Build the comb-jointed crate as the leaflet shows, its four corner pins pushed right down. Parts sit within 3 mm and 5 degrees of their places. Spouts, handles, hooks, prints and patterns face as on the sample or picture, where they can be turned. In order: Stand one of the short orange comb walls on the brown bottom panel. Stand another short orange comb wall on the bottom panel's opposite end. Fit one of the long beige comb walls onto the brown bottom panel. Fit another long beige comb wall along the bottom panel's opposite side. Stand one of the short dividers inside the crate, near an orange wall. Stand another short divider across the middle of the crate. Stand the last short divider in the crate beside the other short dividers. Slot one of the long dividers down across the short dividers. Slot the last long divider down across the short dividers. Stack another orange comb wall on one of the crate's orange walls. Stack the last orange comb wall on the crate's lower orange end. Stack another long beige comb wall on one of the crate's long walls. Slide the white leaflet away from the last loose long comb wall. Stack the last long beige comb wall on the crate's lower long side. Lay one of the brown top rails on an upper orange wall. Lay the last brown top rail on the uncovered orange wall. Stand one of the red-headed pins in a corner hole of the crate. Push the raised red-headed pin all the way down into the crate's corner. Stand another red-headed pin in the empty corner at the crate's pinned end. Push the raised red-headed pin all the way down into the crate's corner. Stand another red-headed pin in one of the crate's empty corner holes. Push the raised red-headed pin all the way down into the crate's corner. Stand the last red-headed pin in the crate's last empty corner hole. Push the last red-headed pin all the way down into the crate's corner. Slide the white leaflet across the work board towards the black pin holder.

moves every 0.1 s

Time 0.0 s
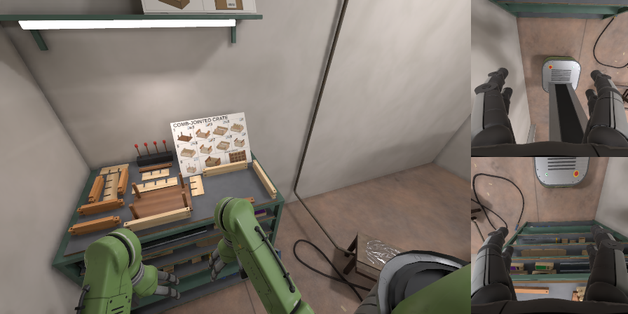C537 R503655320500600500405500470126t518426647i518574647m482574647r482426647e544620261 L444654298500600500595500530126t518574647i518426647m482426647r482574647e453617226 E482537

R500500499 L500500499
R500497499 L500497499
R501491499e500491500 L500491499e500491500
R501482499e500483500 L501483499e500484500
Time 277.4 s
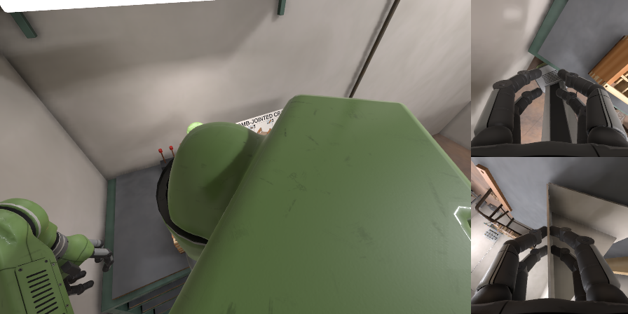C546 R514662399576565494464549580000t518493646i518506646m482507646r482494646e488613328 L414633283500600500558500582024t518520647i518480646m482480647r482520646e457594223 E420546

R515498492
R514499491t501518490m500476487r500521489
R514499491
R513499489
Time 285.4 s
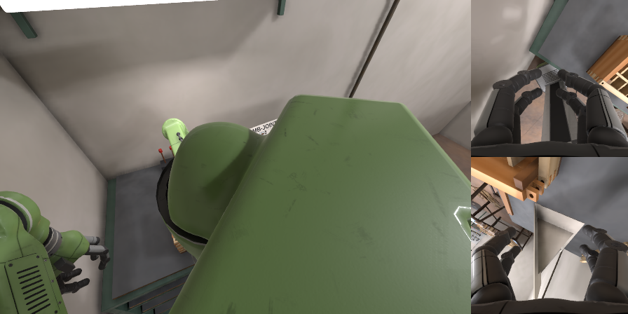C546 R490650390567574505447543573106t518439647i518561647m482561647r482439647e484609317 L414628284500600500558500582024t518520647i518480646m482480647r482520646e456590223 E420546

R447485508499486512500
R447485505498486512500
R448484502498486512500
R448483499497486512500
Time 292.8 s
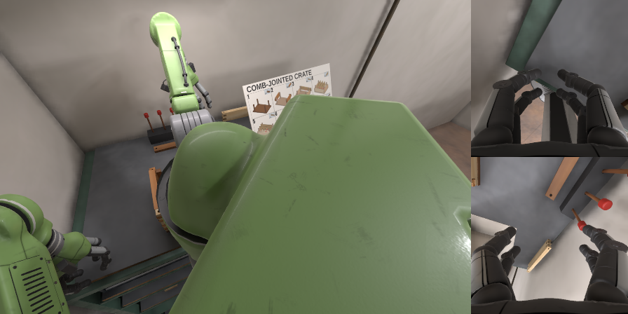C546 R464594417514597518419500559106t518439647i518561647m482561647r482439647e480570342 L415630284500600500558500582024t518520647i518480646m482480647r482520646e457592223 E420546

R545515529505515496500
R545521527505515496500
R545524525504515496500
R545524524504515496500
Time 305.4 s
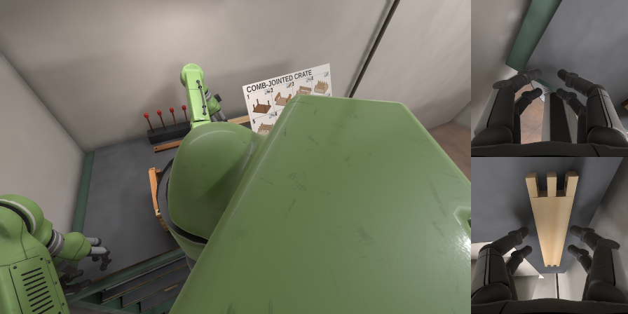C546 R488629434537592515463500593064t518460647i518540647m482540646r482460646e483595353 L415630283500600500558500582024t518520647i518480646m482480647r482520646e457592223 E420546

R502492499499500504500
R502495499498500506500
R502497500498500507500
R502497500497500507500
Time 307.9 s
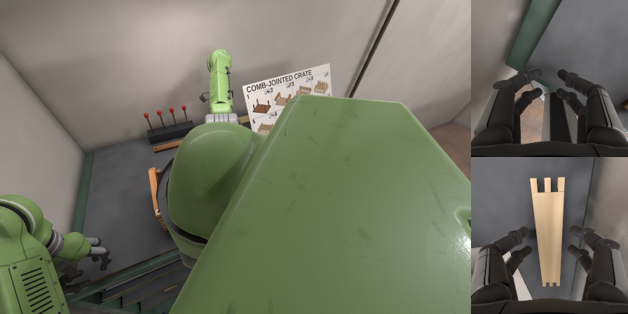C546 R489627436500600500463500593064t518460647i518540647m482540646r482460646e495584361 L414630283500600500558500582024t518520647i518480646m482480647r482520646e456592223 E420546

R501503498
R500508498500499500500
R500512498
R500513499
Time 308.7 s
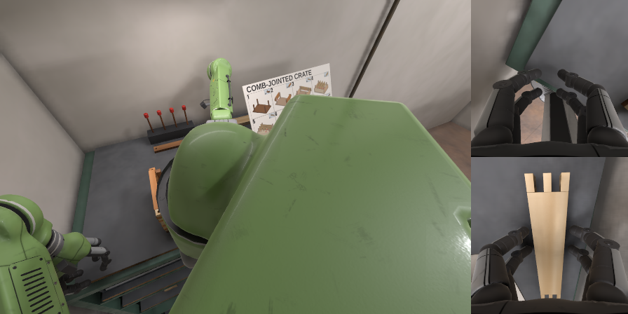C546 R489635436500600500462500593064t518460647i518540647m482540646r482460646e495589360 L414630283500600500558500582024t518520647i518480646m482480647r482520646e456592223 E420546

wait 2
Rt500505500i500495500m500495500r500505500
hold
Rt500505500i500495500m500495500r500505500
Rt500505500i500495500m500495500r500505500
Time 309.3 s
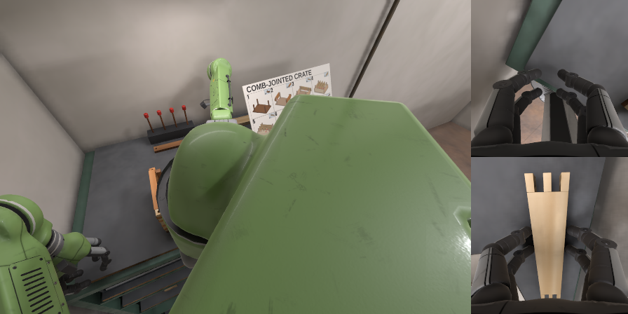C546 R489635436500600500462500593054t518465647i518535647m482535647r482465646e495589360 L414630283500600500558500582024t518520647i518480646m482480647r482520646e456592223 E420546

Rt500505500i500495500m500495500r500505500
Rt500505500i500495500m500495500r500505500
Rt500505500i500495500m500495500r500505500
Rt500505499i500493499m500493499r500507499
Rt500515496i500479494m500479494r500521494
Rt500524492i500466487m500466488r500533488
Rt500526490i500463485m500463485r500536486
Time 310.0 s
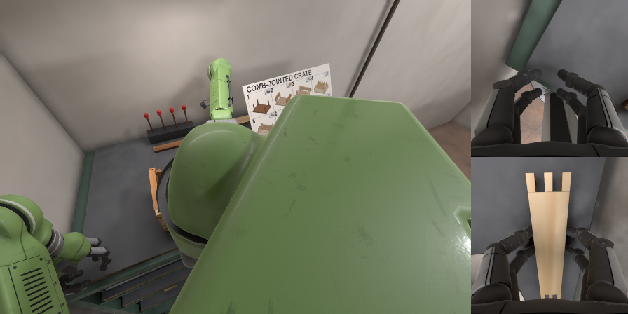C546 R489635436500600500462500593044t518471646i518530646m482530646r482471646e495589360 L414630283500600500558500582024t518520647i518480646m482480647r482520646e456592223 E420546

Rm500464486
Rt500525491
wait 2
R501497498 L500498499
R501494498e500494501 L500495499e499495502
R501489498e500489501 L501490498e500490501
R501484498e500484501 L501485498e500485501
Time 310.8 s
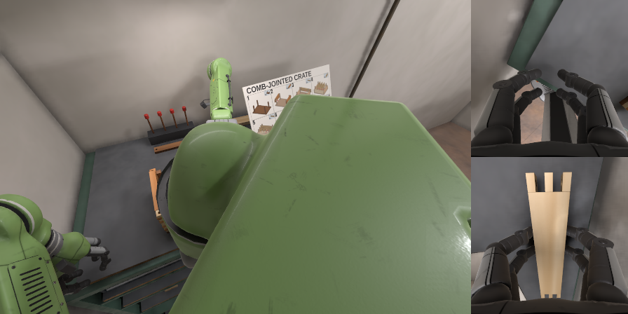C546 R489635436500600500462500593044t518471646i518531646m482530646r482471646e495589360 L414630283500600500558500582024t518520647i518480646m482480647r482520646e456592223 E420546

R501479498e500480501 L501480498e499481502
R501474498e500477501 L501476499e499478502
R501471498e499474502 L501472499e499474502
R501472498e500474501 L501473499e499474502
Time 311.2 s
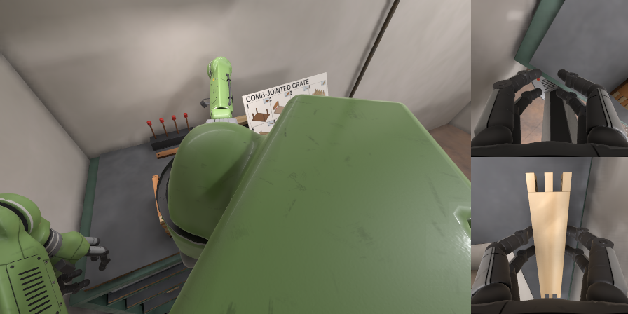C546 R489633436500600500462500593044t518471646i518531646m482530646r482471646e495588361 L414629283500600500558500582024t518520647i518480646m482480647r482520646e456591223 E420546

R501474498e500475501 L501475499e499476502
R501477497e499477501 L501478498e499478502
R501477498e499477501 L501478498e500478501
R501477498e499477501 L501478498e500478502
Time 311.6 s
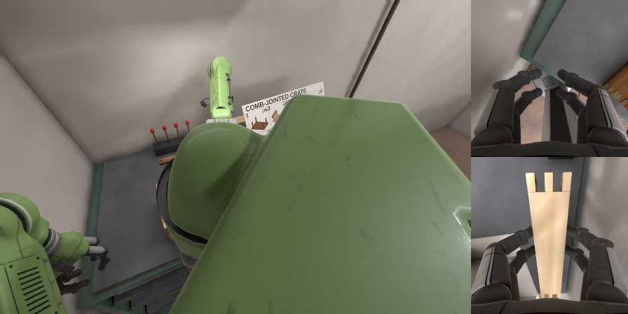C546 R489633436500600500462500593044t518471646i518531646m482530646r482471646e495588360 L414629283500600500558500582024t518520647i518480646m482480647r482520646e456591223 E420546

R501476498e499476501 L501477499e499478502
R501476498e499476501 L501477499e499477502
R500475498e499476501 L501476499e499477502
R501477498e499478501 L501478498e500479502
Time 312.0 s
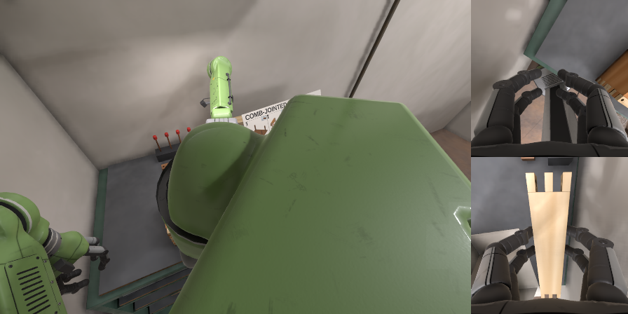C546 R489633436500600500462500593044t518471646i518531646m482530646r482471646e495588360 L414629283500600500558500582024t518520647i518480646m482480647r482520646e456591223 E420546

R501479497e500479501 L501480498e500480502
R501477498e500478501 L501478498e499478502
R501477498e499477501 L501478499e499478502
R501476498e499477501 L501478499e499478502
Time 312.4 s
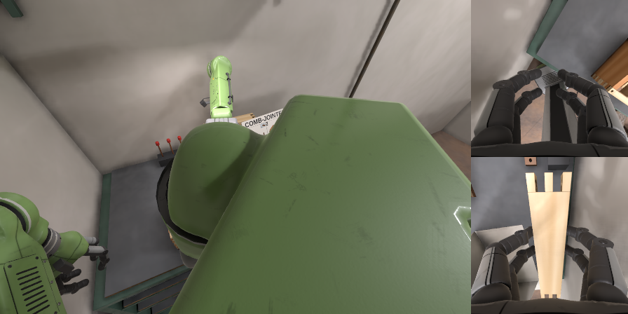C546 R489633436500600500462500593044t518471646i518531646m482530646r482471646e495588360 L414629283500600500558500582024t518520647i518480646m482480647r482520646e456591223 E420546

R501478497e500478501 L501479498e499479502
R501477498e499477501 L501478498e499479502
R501477498e500477501 L501478498e499479502
R501476498e499478502 L501478499e499479502
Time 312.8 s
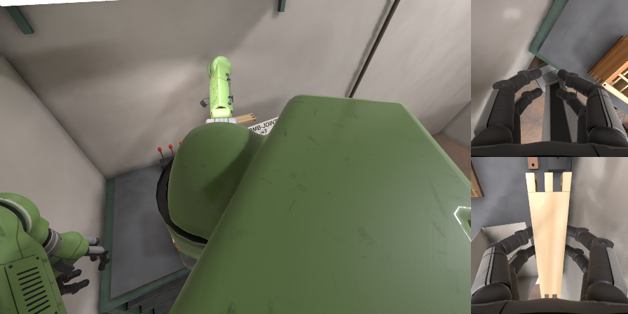C546 R489633436500600500462500593044t518471646i518531646m482530646r482471646e495588360 L414629283500600500558500582024t518520647i518480646m482480647r482520646e456591223 E420546

R501479497e499480501 L501480499e499480502
R501481498e500480501 L501481498e500481502
R501484498e500482501 L501484498e500484501
R501487498e500485500 L501488498e500487501
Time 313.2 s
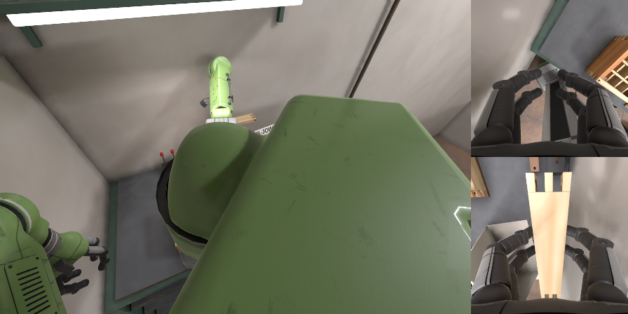C546 R489633436500600500462500593044t518471646i518531646m482530646r482471646e495588360 L414629283500600500558500582024t518520647i518480646m482480647r482520646e456591222 E420546

R501492497e500491500 Le500493501
Re500496500
L501499499
L501498499
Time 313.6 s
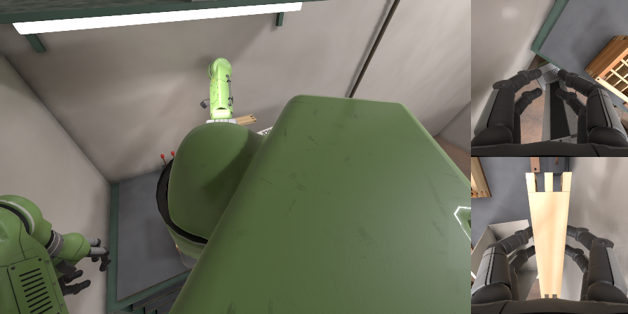C546 R489634436500600500462500593044t518471646i518531646m482530646r482471646e495588360 L414630283500600500558500582024t518520647i518480646m482480647r482520646e456592222 E420546

R501498498
hold
R499497495501499500500
R494495490502498500500
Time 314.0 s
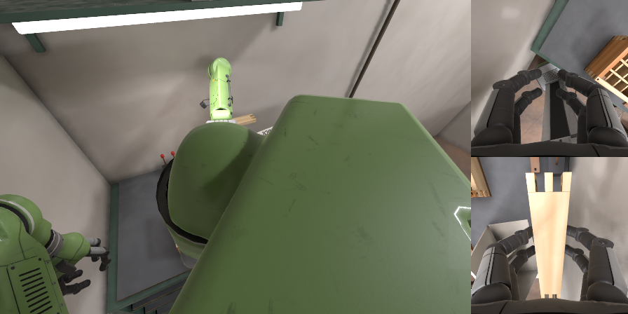C546 R489634435500600501461499592044t518471646i518531646m482530646r482471646e495589359 L414630283500600500558500582024t518520647i518480646m482480647r482520646e456591222 E420546

R486493483504496500500
R479491476507494500500
R472488468509492501500
R466486462510491502500e488523463 Le499501502
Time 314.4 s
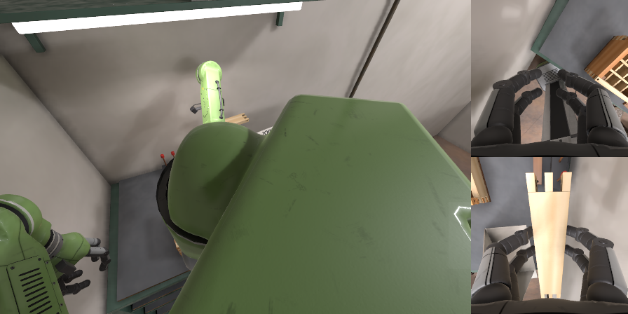C546 R478630425498599512453488587044t518471646i518530646m482530646r482471646e491599350 L414630283500600500558500582024t518520647i518480646m482480647r482520646e457591222 E420546

R463485460511490503500
R463485460511489503500
R463486460510489503500
R463486461510490504500
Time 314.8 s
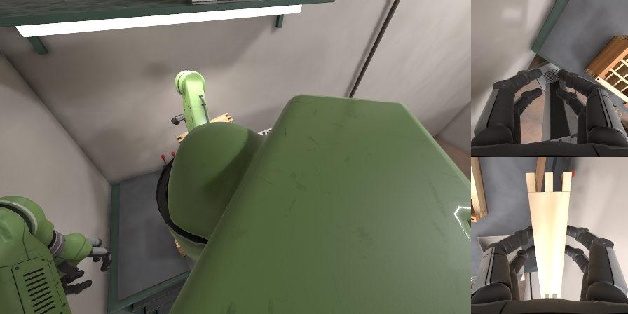C546 R462626410491596528441472576044t518471646i518530646m482530646r482471646e486609334 L414631283500600500558500582024t518520647i518480646m482480647r482520646e457593223 E420546

R463486462510490504500
R463486461510489505500
R463486461510489505500
R463486461510489505500
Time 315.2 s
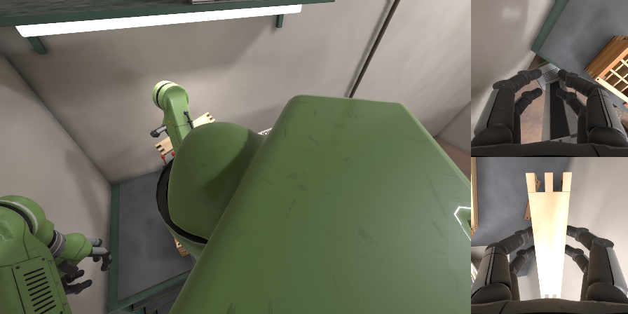C546 R448621397481590539434459563044t518471646i518530646m482530646r482471646e483617321 L415631284500600500558500582024t518520647i518480646m482480647r482520646e457593223 E420546

R466487463509490506500
R470489467508491506500
R477491475506493504500
R485493483504495503500
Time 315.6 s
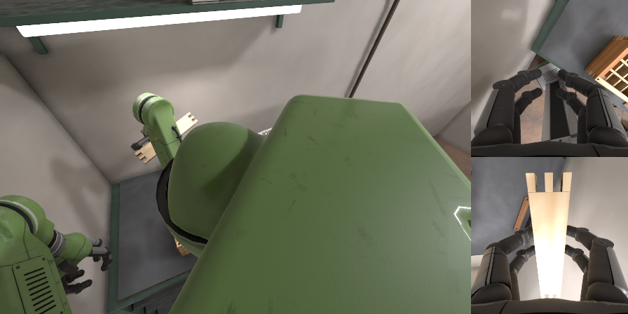C546 R434616383469583547430447547044t518471646i518530646m482530646r482471646e481623313 L415631284500600500558500582024t518520647i518480646m482480647r482520646e457593223 E420546

R492496491
hold
R500498498
hold
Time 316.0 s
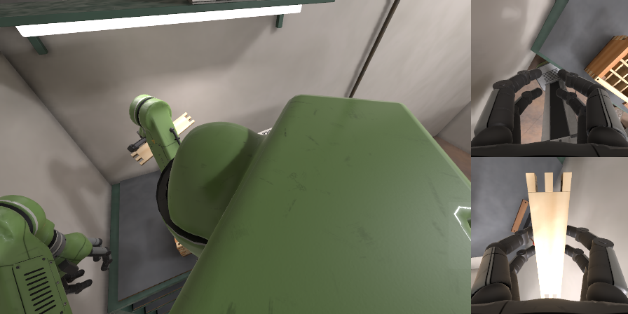C546 R432615382467582547430446546044t518471646i518530646m482530646r482471646e480623312 L415631284500600500558500582024t518520647i518480646m482480647r482520646e457593223 E420546

hold
B500500495
B499499482
B497497465
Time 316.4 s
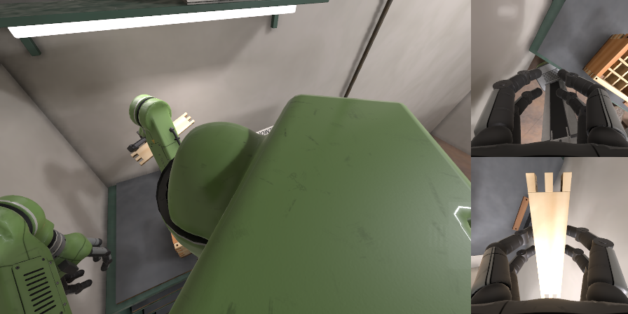C546 R432615382468582547430446546044t518471646i518530646m482530646r482471646e479623312 L415631284500600500558500582024t518520647i518480646m482480647r482520646e457593223 E420546

B495496450
B494495439
B494495433
B494494431
